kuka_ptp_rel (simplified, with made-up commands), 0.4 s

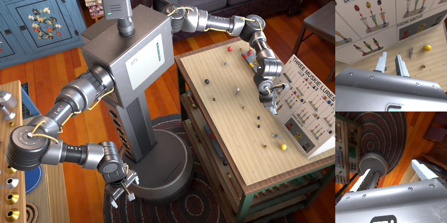R joints -41 123 21 131 -56 3 149, 366 -430 241, 0 0 -100, 0 -100 0, 110. L joints 70 43 -84 90 -74 -37 -23, 600 366 115, 36 18 -91, 44 -90 0, 25. Torso joints 806. Base. Camera 857 -604 1355, -44 41 -80, 76 64 -9

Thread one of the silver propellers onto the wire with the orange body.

R: PTP_REL {A1 0.04, A2 0.01, A3 0.01, A4 0.09, A5 -0.02, A6 -0.02, A7 0.09}
L: PTP_REL {A1 -0.38, A2 -12.01, A3 -1.27, A4 -18.91, A5 7.16, A6 4.04, A7 -12.08}
